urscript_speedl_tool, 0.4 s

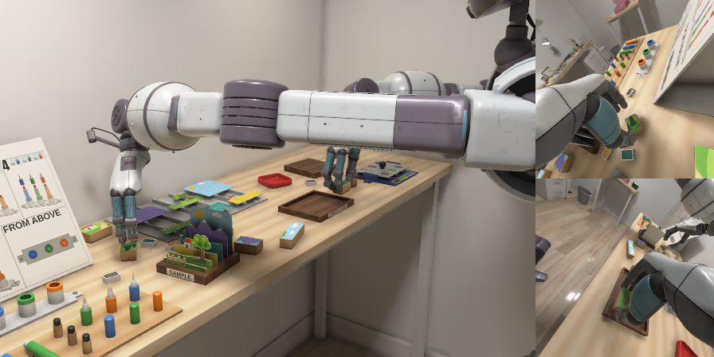R 205 499 1564, 0 100 0, -60 0 -80, 46, tips 21 24 153, 30 90 155, 6 91 154. L -312 500 1236, 0 100 0, -14 0 99, 59, tips 21 -19 153, 30 -98 155, 6 -98 154. Base. Camera 571, 0 30 95, 100 0 0

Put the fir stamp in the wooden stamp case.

speedl(in_tool([0.000, 0.000, 0.006, 0.00, 0.00, 0.00]), a=5) # right
rq_move(188) # right
set_thumb([0.000, 0.000, 0.000]) # right
set_index([0.000, 0.000, 0.000]) # right
set_middle([0.000, 0.000, 0.000]) # right
speedl(in_tool([0.000, 0.000, 0.000, 0.00, 0.00, 0.00]), a=5) # left
rq_move(127) # left
set_thumb([0.000, 0.000, 0.000]) # left
set_index([0.000, 0.000, 0.000]) # left
set_middle([0.000, 0.000, 0.000]) # left
set_base([0.000, 0.000, 0.000])
